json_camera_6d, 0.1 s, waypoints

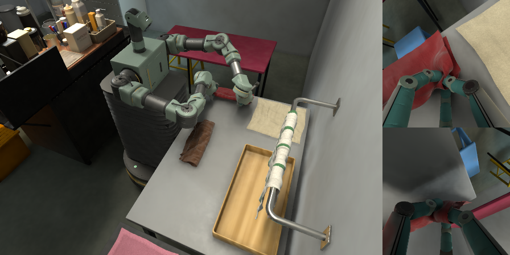R 126 -210 1502, 27 17 95, -14 -97 21, 14, tips 0 -15 144, -11 -5 139, -16 9 143. L 314 -152 1438, 27 17 95, 90 31 -31, 6, tips 0 -1 146, 13 -9 146, -13 -9 146. Base. Camera 1769, -4 -68 -73
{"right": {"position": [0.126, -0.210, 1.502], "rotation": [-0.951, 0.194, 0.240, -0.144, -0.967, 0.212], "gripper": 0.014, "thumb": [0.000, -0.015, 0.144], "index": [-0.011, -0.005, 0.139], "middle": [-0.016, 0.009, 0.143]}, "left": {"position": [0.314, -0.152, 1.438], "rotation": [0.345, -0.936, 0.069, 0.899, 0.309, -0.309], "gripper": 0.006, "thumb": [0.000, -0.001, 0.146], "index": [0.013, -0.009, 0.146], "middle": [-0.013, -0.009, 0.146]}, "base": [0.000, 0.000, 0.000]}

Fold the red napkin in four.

{"right": {"position": [0.116, -0.192, 1.488], "rotation": [-0.951, 0.195, 0.240, -0.149, -0.969, 0.198], "gripper": 0.012, "thumb": [0.000, -0.013, 0.143], "index": [-0.011, -0.006, 0.139], "middle": [-0.015, 0.008, 0.143]}, "left": {"position": [0.304, -0.134, 1.424], "rotation": [0.341, -0.938, 0.055, 0.899, 0.309, -0.311], "gripper": 0.000, "thumb": [0.000, -0.010, 0.141], "index": [0.002, -0.001, 0.140], "middle": [-0.002, -0.002, 0.140]}, "base": [0.000, 0.000, 0.000]}
